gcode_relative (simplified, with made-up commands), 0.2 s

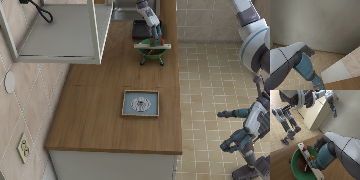R 540 -578 153, -2 -1 -100, -5 100 -1, 42, tips 21 27 154, 33 89 154, 9 89 154. L 622 199 218, 67 -46 -59, -45 -88 17, 119, tips 21 14 152, 30 -130 154, 6 -130 154. Base. Camera 1248 832 1216, -28 -67 -68, -91 41 -3

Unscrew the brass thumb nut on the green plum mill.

T1 G91 G1 X0.4 Y-0.2 Z-0.1 A-0.4 B0.2 C-23.5 S42.2
